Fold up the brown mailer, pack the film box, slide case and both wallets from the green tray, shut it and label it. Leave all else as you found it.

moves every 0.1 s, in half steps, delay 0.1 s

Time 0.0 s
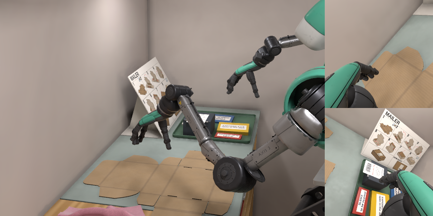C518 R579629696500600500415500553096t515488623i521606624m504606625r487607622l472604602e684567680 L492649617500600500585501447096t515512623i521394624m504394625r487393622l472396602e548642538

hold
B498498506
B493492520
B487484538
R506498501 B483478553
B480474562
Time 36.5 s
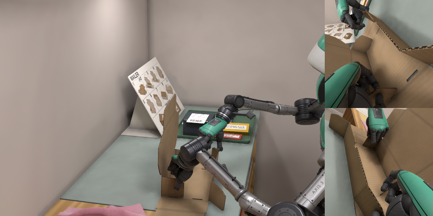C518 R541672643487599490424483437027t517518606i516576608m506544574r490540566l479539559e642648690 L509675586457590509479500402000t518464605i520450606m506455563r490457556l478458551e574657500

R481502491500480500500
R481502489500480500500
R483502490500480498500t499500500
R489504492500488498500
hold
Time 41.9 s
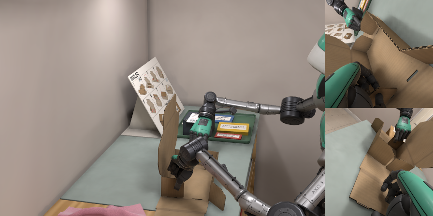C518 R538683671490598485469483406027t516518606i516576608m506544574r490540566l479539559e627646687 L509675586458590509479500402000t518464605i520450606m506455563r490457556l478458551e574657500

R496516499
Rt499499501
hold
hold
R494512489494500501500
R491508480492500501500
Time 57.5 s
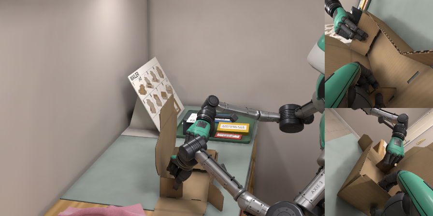C518 R529672637475593475475469408024t516532623i523571625m506571624r490541563l479539557e624652681 L509675586458590509479500402000t517464606i519450607m506455562r490457556l478458551e574657500

R499512504t500506499i500494499m500494499
R499518506t500507498i499493499
R499524506t501508498m499494499l500500499
R499530506t501509497i499493499m499493498r500500499
R499534506t501510497i499492499
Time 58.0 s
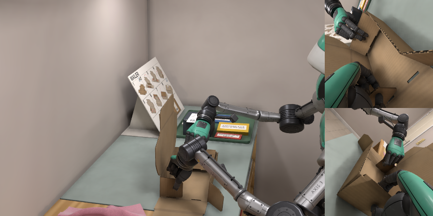C518 R529672637474593475476469408019t516534622i523569625m506569625r490541562l479540556e624652680 L509675586458590509479500402000t517464606i519450607m506455562r490457556l478458551e574657500

R499536506t501511497m500492498
R499530506507500493500t501512496i499491498r500499499
R499518504518500490500t501513496m500492498l500500499
R498506502528500488500t501515495i499490497m499491497
R498496498534502487500t501516494i499490497m499491497r500499499
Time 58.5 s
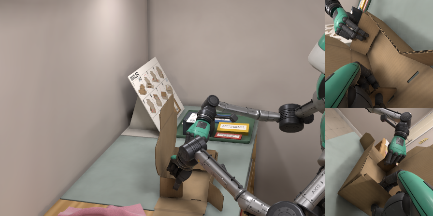C518 R529673637475595480476474406016t516536622i523567625m506567624r490542560l479540555e623651681 L509675586458590509479500402000t517464606i519450607m506455562r490457556l478458551e574657501

R498492498530502490500t501516494i499489497m499490497
Rt502517493m500490497
R497496504504500499500t502519492i499489497r500500499l500501499
Rt502521491i499489497m500490497
Rt502522491i499488497
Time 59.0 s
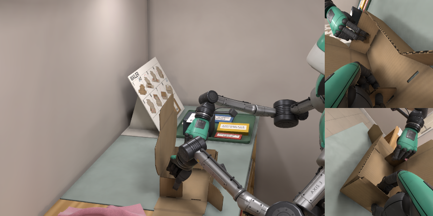C518 R529672637481598498474493404012t516537622i523564624m506564624r490541559l478541554e619647681 L509675586458590509479500402000t517464606i519450607m506455562r490457556l478458551e574657500

Rt502523490i499487496m499488496
Rt502525489i498486496r500501499
Rt503526488m499487495l501500499
hold
Rt503527487i498485495m500486494
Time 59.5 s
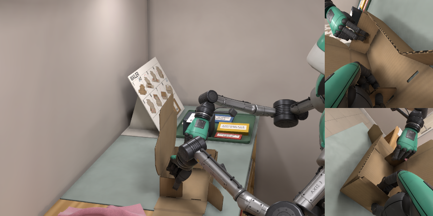C518 R529672637481598498474493404011t516538623i523564625m506564624r490542558l478541553e619647681 L509675586458590509479500402000t517464606i519450607m506455562r490457556l478458551e574657500

R500506502492500501500t503528486i498484494r499500499
R500512502477500505500
R501520504469500508500t504530485i498484494m499485494
R499522504466500509500t504531484i498484494m499485493r500501499l500501499
R500526502477500507500
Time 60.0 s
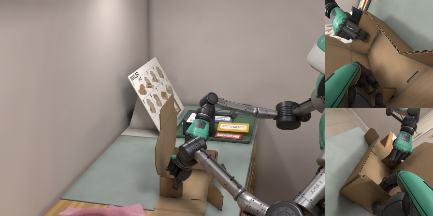C518 R529673638478596486475480405010t515538622i523563625m506563625r490542557l479541552e622650681 L509675586458590509479500402000t517464606i519450607m506455562r490457556l478458551e574657501

R498532500t505532483i498483493m499483492
R498534498
R498536498
R497526495505502493500
R497512493516502488500
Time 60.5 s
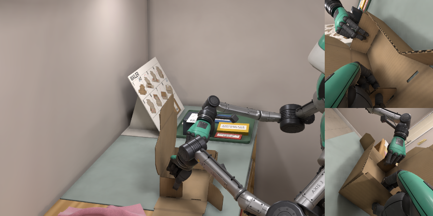C518 R529673638473593477477470407009t515539622i522563625m505564625r490545558l478542551e625652681 L509675586458590509479500402000t517464606i519450607m506455562r490457556l478458551e574657501

R495502491526500488500
R495494489532500486500
R495490491525502492500
R497492493513502496500
hold
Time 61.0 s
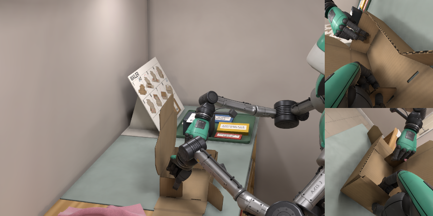C518 R529672637481598497474492404009t515538622i522562624m505562624r490543557l478542551e619647681 L509675586458590509479500402000t517464606i519449607m506455562r490457556l478458551e574657500

hold
hold
R498508500488500502500
R499516504473500506500
R499520506466500509500
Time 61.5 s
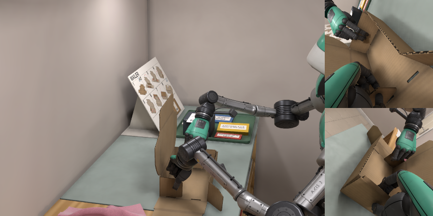C518 R529673637480598493474488404009t515538622i522562624m505562624r490543557l478542551e619648681 L509675586458590509479500402000t517464606i519449607m506455562r490457556l478458551e574657500

R499522504468500510500
R498528502479500505500
R498532502
R498534500
R496534497499502494500
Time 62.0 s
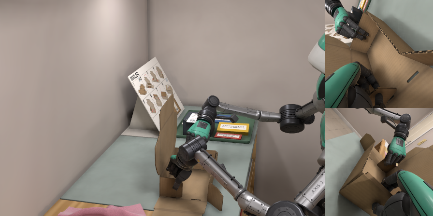C518 R529673638473593477477470407008t515539622i522562624m505563625r490545558l478542551e624652680 L509675586458590509479500402000t517463606i519450608m506455562r490457556l478458551e574657501

R496522497507502491500
R497508495520502489500
R495498491530502486500
R495492491532502486500
R495490493521500493500
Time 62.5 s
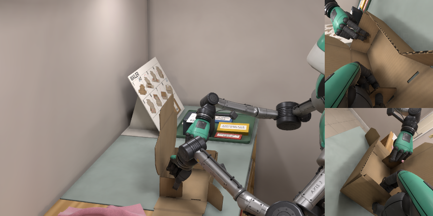C518 R529673638479598492475487404008t515539622i522562624m505562624r490543557l478542551e621649681 L509675586458590509479500402000t517464606i519449607m506455562r490457556l478458551e574657501

R497492495508500497500
R498498498
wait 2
L498508500
L498504500
hold
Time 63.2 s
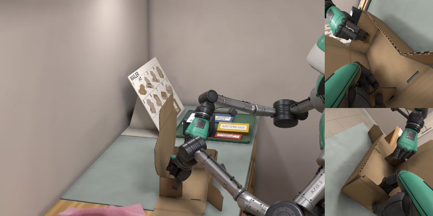C518 R529672637481598498474494404008t515539622i522561624m505562624r490543557l478542551e618647681 L508675586458590509479500402000t517464606i519450608m506455562r490457556l478458551e574657500

hold
B500498501
B501489501
B503474500
B504459500
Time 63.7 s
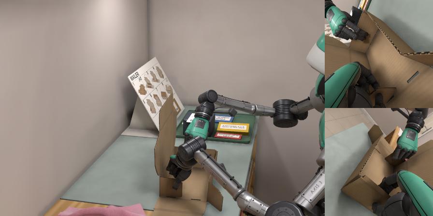C518 R529671638481598499475494403007t515539622i522562624m505562624r490543557l478542551e619647682 L508675586458590509479500402000t517464606i519450608m506455562r490457556l478458551e574657502

B505451500
B505451500
R500498500 B504460499
B502476500
hold
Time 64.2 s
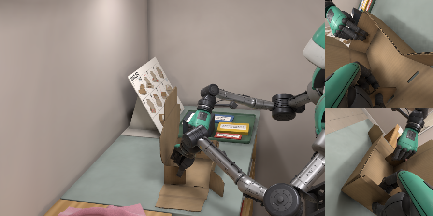C518 R533672661481598498475493404007t515539622i522561624m505562624r490543557l478542551e623647704 L513675610458590508479499402000t517464606i519450608m506455562r490457556l478458551e578657524

hold
hold
hold
Rt504531483i499484494m501486493r500500499
hold
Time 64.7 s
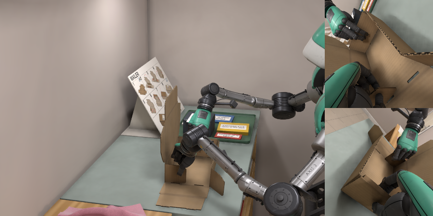C518 R533672662481598498475494403007t515540622i522561624m505562624r490543557l478542551e623647706 L513675611458590509479500402000t517464606i519450608m506455562r490457556l478458551e579657526

hold
hold
hold
R500512500 L500514500
R500524500 L500524500
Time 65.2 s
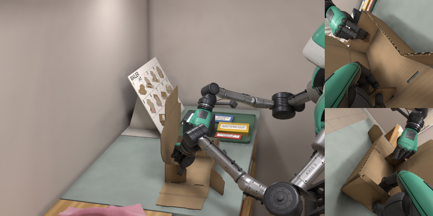C518 R533671663481598498474494404007t516540622i524561624m507562624r490543556l478542551e623647706 L513675611458590509479500402000t517464606i519450608m506455562r490457556l478458551e579657526

R500522500 L500526498
L500526498
R498514498
hold
L500524500t502484491i503514490
L500512500t501494497i501505497
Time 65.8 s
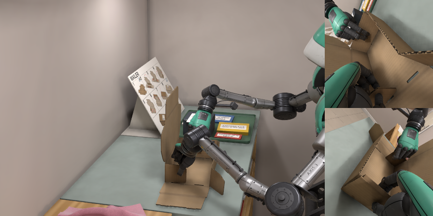C518 R533673663480598498474493404006t516540622i524561624m507561624r490543556l478542551e624648706 L513675611457590509479500402000t517464606i519449607m506455562r490457556l478458551e579657525

L498500500t500501500i500500501
L498498500t501502500i500499500
Rt504531483m498487495 Lt501502500i500498500
L498498500t500502500i499497500
Lt500505500i499493500m500500502r500501501l500501501
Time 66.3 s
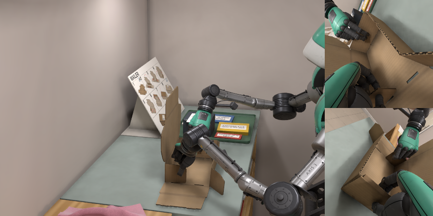C518 R533673663481598498474493404006t516540622i524560624m506561624r490543556l478542551e624648706 L513675611458591509479500402000t517466606i519447608m506455562r490457556l478458551e578657526

Lt500510502i498486500m500501505r500503503
L498494500t499513501i498483500m500501504r500502506l500501504
L500462500502498498500t498513502i498484500m500501507r500500505l501501503
L506430499505498497500t498508500m500500506r500500503l501501506
L521434495514496488500t499502500m500500506r500500502
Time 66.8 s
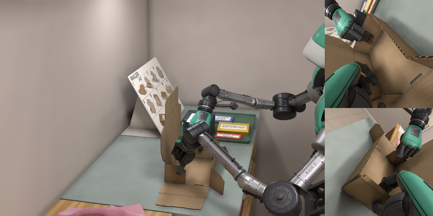C518 R533673663481598498474493404006t516540622i523560624m506561624r490543556l478542551e624648706 L514668611459591510480501402027t515483608i516426608m506457571r490459562l478460555e577655526

L538462489521492479500t501499499r500500502l500501504
L546480486526490473500r500500502l500500502
L548484487526490471500r500500502
L546484488526492471500r500500502
L548486487528492472500
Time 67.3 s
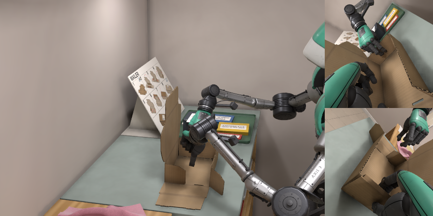C518 R533673663481598498474493404006t516540622i523560624m506561624r490543556l478542551e624648706 L525661609475594525489523403026t516482607i516425608m506457574r490460565l478461559e582657521

L559492484528492474500
L571498482530492474500
L586506478530492476500
L588518476529492478500e613534470
L559546484518496484500
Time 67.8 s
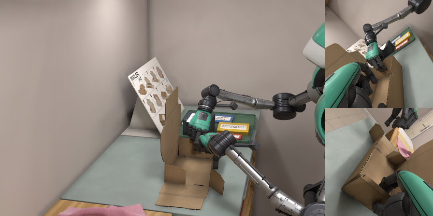C518 R533673663481598498475493404006t516540622i523560624m506561624r490543556l478542551e624648706 L543659605492588548504548412026t516482607i516425608m506457574r490460566l478461560e599664513

L518568490509500493500
L480554481502506498500
L460524466504508501500
L453502465506512501500
L451500475506514499500
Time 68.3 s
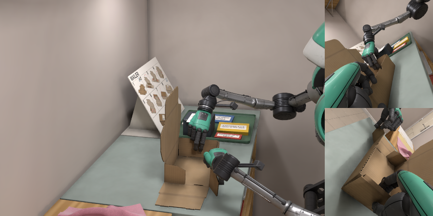C518 R533673663481598498475493404005t516540622i523560624m506561624r490543556l478542551e624648706 L544669599497584555504555417026t516482607i516425608m506457574r490460566l478461560e611668511

L451502491496514499500
Rt505531482m500489495 L449504503484514500500
L458504510478512501500
L470504512480508501500t500501500
L485504508486504502500
